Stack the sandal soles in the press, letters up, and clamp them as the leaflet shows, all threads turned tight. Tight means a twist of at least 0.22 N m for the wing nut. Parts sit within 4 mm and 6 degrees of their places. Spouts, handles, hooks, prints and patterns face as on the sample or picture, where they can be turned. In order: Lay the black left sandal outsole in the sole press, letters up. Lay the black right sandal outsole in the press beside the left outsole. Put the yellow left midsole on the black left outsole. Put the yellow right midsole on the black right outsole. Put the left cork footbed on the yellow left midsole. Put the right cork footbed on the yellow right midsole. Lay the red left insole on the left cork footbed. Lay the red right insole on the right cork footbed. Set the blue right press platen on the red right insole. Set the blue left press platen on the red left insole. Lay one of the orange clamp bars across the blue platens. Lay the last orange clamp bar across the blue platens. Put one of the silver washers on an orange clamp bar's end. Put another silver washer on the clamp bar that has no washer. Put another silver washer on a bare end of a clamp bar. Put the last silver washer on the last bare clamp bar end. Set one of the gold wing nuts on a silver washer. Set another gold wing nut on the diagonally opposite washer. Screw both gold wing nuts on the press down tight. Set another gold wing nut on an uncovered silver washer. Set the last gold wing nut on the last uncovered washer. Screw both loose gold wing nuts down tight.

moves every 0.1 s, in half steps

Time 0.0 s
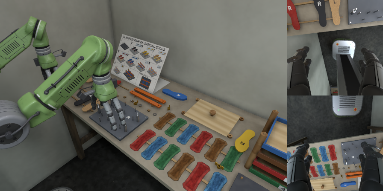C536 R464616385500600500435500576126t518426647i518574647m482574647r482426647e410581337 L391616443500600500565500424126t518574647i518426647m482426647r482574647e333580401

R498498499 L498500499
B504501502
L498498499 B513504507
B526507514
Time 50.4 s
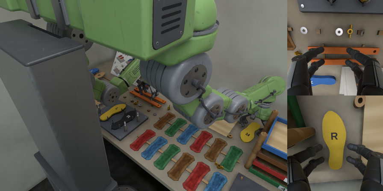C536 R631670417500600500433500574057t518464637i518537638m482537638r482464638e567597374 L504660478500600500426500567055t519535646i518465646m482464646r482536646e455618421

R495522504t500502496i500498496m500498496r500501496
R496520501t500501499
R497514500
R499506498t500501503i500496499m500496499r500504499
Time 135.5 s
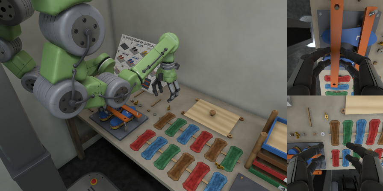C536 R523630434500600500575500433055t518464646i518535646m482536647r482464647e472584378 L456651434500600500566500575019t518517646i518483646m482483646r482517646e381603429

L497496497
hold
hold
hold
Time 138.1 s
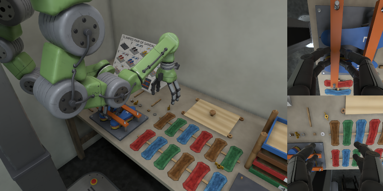C536 R523630434500600500575500433109t518438649i518562649m482562649r482438649e472584378 L455658433500600500566500575019t518517646i518483646m482483645r482517646e379605429

Rt500488497i500512497
Rm500504499
hold
hold
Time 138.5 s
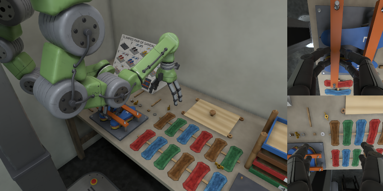C536 R523630434500600500575500433126t518426646i518574647m482574646r482426647e472584378 L455658433500600500566500575019t518517646i518483646m482483645r482517646e379605429

R513508470t500506500i500497500m500496500r500503500 Lt500489496i500518493m500515495r500484494
R530518438500502500500t500512500i500492500m500490500r500509500 Lt500496499i500506498m500505499r500494499
R543526413503518497500t500513500i500488500m500487500r500512500 Lt500501500i500499500m500499500r500501500
R549530399505534493500t500510500i500489500m500488500r500511500 Lt500501500
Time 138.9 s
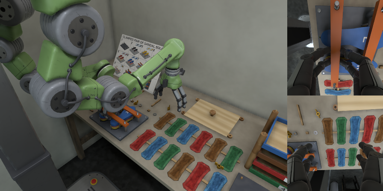C536 R529634423500600501571501430114t518436647i518566647m482565647r482434647e471586374 L455658433500600500566500575021t519519647i518482646m482483646r482519647e379605429

R552532394506546492500t500507500i500489500m500488500r500511500 L499498499t500501499i500498500m500498500r500501499
R552532394505552490500t500505500i500489500m500488500r500511500 L499492499t500502499i500498499m500497500r500501499
R551532395505556488500t500504500i500489500m500488500r500511500 L500474503i500498499m500497500r500501499
R550532396504560486500t500505500i500489500m500488498r500511500 L504456510i500498500r500501500
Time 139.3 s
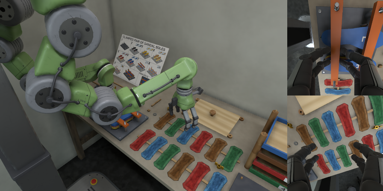C536 R541641400508600505540501409093t518444647i518553647m482551647r482447647e467592367 L455656433500600500566500575025t519521646i518480646m482480645r482520646e379605429

R547532393501564486500t500507500i500489497m500488493r500511497 L517458543t500501501i500497501m500498501r500502501
R543532392499566484500t500508500i500489493m500487488r500511493 L530472578
R534534389498566483500t500509500i500488487m500488486r500512487 L538488600t500501501
R525534387497564484500t500509496i500488486m500489490r500512486 L541500606m500499500r500501500
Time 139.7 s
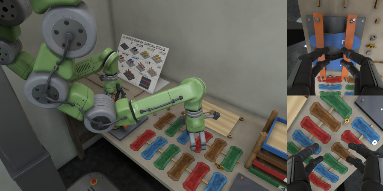C536 R551648376519598499493501400070t518453647i518538640m482534636r482462641e463597364 L461650447500600500566500575029t519522647i518478647m482478646r482522647e388603430

R516534386495562486500t500509492i500489490m500490495r500511490 L541506606501500499500
R510532386492560485500t500509489i500489495m500492498r500510495 L541508606500500497500m500499500
R506532384491556487500t500511488i500495499r500508499 L541514606
R506534384492552488500t500510491i500495500m500497500 L539522600
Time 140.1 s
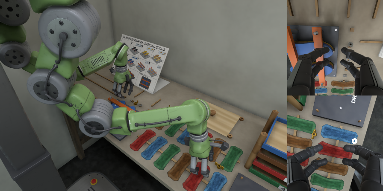C536 R554656351525596486451500413044t518465636i518526631m482524630r482474631e461601363 L471652470501600499566500575029t519522647i518478647m482477646r482523647e402601438

R504538394493540493500t500509495r500503500 L531540580503500497500
R504538408495526494500t500507498 L523556555
R502542439497514497500t500503501 L510558526
R500542470t500503500 L501548507
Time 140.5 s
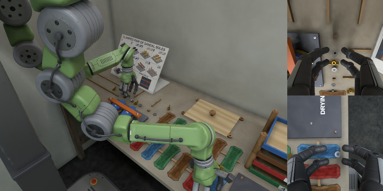C536 R555665332525594478434500425032t518475631i518523631m482523631r482477631e463603361 L476662483501600499566500575029t519523647i518478647m482477646r482523647e409602444

R499526490 L496528498
R497506497497500500500 L496510498
R497498500
R497498500499500499500
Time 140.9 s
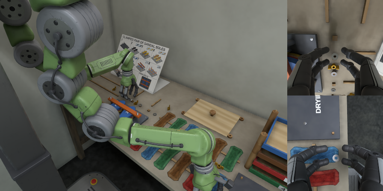C536 R555668331525594477433499425031t518477631i518523631m482523631r482477631e464604361 L476666483501600500566499575029t519523647i518478647m482477646r482523647e409603443

hold
hold
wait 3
R497498500 L499498501
hold
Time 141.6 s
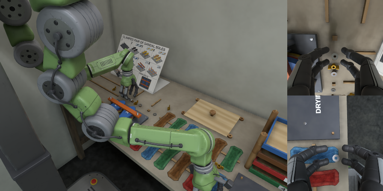C536 R555668330525594477433500425031t518477631i518523631m482523631r482477631e464604361 L476666483502600500566499575029t519523647i518478647m482477646r482523647e409603443

hold
hold
R496506498t500501500i500499500 L497506500
R496516498 L497514500
R496520498 L496518501
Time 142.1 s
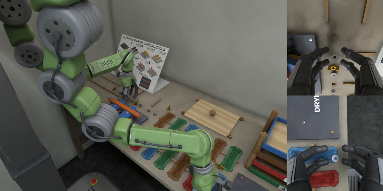C536 R554670330525594477433499425030t518477631i518523631m482523631r482477631e464604361 L476668483501600500566499575029t519523647i518478647m482477646r482523647e409603443

R497518500501500499500 L497516500501500501500
R497514500 L497512500
R497510500 L497508500
hold
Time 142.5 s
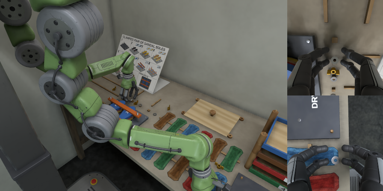C536 R554673330525594477433500425029t518477631i518522631m482523631r482477631e464605361 L476671483501600501566499575029t519523647i518478647m482477646r482523647e409603444

hold
hold
R499500499t500502500i500497500m500497500r500503500 Lt500497500i500503500m500502500r500497500
Rt500508500i500492500m500491500r500509500 L499500499t500495500i500505500m500508500r500495500
R497502500t500511500i500488500m500488500r500512500 Lt500495500i500505500m500509500
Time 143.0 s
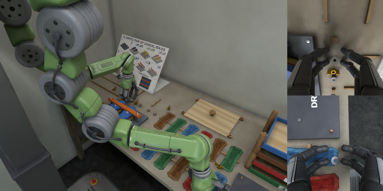C536 R554674330526594477433500425024t518480631i518520631m482520631r482480631e464605361 L476671483501600501566499575025t519520647i518479647m482479646r482521647e409603444

R497504500t500500499i500498499m500498499r500502499 Lt500495500i500505500m500504500r500495500
R497504500t500501498i500496498m500497498r500504498 Lt500495500i500505500m500504500r500495500
Rt500501497i500496496m500495496r500505496 L499500501t500498499i500503499m500502499r500497499
Ri500495497 Lt500495498i500508497m500509497r500492497
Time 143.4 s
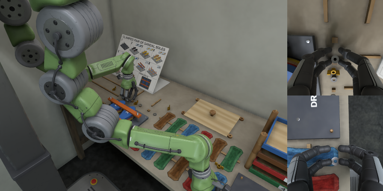C536 R554674330526594478433500425013t518484629i518513629m482516629r482484629e464605361 L476671483501600501566499575014t519514647i518485647m482484646r482516647e409603444

Rt500503499i500495498m500493498r500506498 Lt500493497i500511495m500513495r500489495
R497496500i500498500 L497494500i500510496r500490496
R497488500 L499488501
R500480500m500494497r500507497 L499472501t500500501i500500501m500506498r500498500
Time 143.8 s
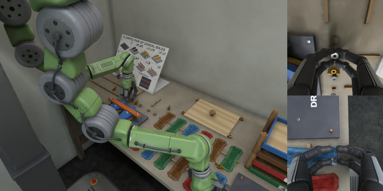C536 R554673330525594478433500425006t518487628i518509627m482515630r482484630e463605361 L475670483501600500566499575000t519508644i518494643m482490645r482509643e409603444

R500474500 L499450499503500500500t500505502i500492504m500496502r500505503
R497470500 L482430486511500512500t500505502
R496470498 L466418471520500525500m500494503
R497480497 L447430453525500531500
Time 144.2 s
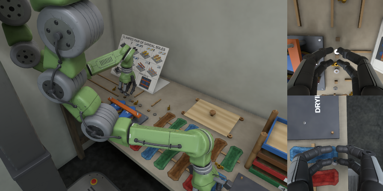C536 R554667330526594477433500425006t518487628i518509628m482515630r482484630e463604361 L472656481492599509567499575010t519513646i518488646m482487646r482513646e408601441

L431452441529500536500
R497498500 L423470435531500537500
R499498501 L423480435531500537500
L420486435532500539500
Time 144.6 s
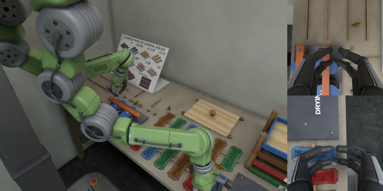C536 R554667330526594477433500425006t518487628i518509628m482515630r482484630e463604361 L456648468469590530567498574011t519513646i518487646m482487647r482513646e401597433

L416488433532498539500
L417490435528498534500
L422496441521500529500
L440514457512500519500
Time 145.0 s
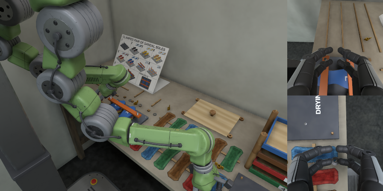C536 R554667330526594477433500425006t518487628i518509628m482515630r482484630e463604361 L439645455449572547567499574011t519514646i518487646m482487647r482513646e395586429

L463528477e492494497
L484522491e497502500
hold
hold
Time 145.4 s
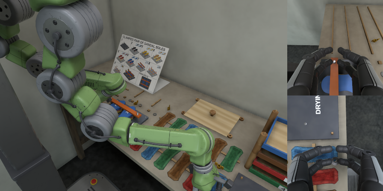C536 R554667330526594477433500425006t518487628i518509628m482515630r482484630e463604361 L435649452447570548567500574011t519514646i518487646m482487647r482513646e394585428

hold
hold
hold
hold
hold
hold
hold
L497500500
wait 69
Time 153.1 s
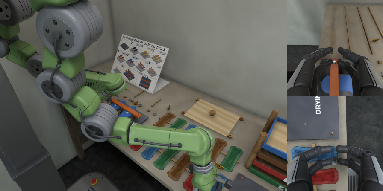C536 R554667330526594477433500425006t518487628i518509628m482515630r482484630e463604361 L435649452447570548567500574011t519514646i518487646m482487647r482513646e394585428

R497494521 L509480516496500496500t500503500i500496500m500497500r500503500
R495490548 L522464537489500488500t500509500i500491500m500491500r500509500
R494486578 L532468554480500478500i500491500m500491500r500509500
R493482600 L539484564473500470500
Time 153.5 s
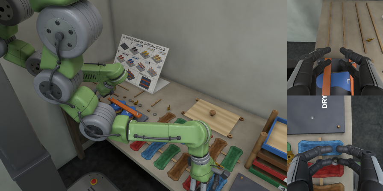C536 R554665340526594477433500425006t518487628i518509628m482515630r482484630e461603362 L440644458453578542567501574024t519520646i518480646m482480647r482519646e393585429

R491480616 L540492569472500466500
R489482620 L539496567471500464500
R484484619 L538496563471500464500
R477484618 L540496563471500464500
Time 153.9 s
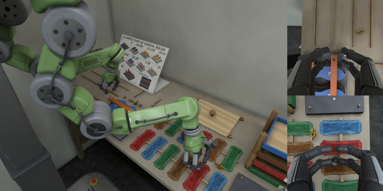C536 R552661365526594477433500426006t518487628i518509628m482515630r482484630e460603363 L449644472475594522566501575029t519522646i518477647m482477647r482523646e393590432

R465484614 L542498567471500464500
R456486612 L542498570472500466500
R446486610501500501500 L540498566480502475500
R438486604 L537498556489502485500
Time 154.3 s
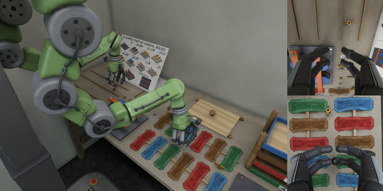C536 R543658390526594477433500426006t518487628i518509628m482515630r482484630e460602364 L459644486497600502567501574029t519522646i518477647m482477647r482523646e399592440

R427486595 L521498532496500493500
R415486585
R405482574
R400482568
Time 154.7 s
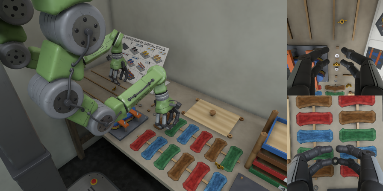C536 R525655409526594477433500426006t518487628i518509628m482515630r482484630e459601364 L462644491500600500567500574029t519522646i518477647m482477647r482523646e402592443

R397484565
R399482564
R406486560
R415490555
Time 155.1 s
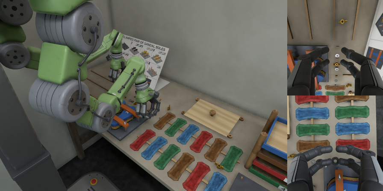C536 R504652423527594477433501425006t518487628i518509628m482515630r482484630e459600366 L462644491500600500567500574029t519522646i518477647m482477647r482523646e402592443

R434498540
R456506526
R478508512
hold
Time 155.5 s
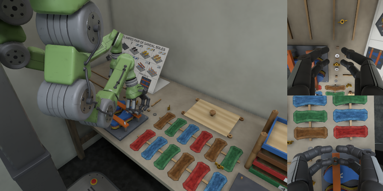C536 R494652429526594477433500426006t518487628i518509628m482515630r482484630e459600369 L462644491500600500567500574029t519522646i518477647m482477647r482523646e402592443

hold
hold
hold
hold
L500500497
